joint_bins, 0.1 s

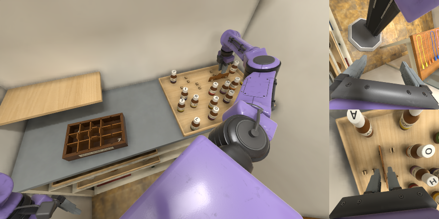R joints 100 83 62 43 -58 -92 -77, 344 -803 87, -8 -15 -99, -90 43 1, 22. L joints 167 0 10 139 22 -68 66, 239 200 165, -50 1 -86, -54 77 32, 94. Torso joints 736. Base. Head -44 55. Camera 102 -50 641, 41 -40 -82, -69 -72 0

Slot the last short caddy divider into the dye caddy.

128 128 128 128 128 128 128 60 128 128 128 128 128 128 128 255 128 128 128 128 128 128
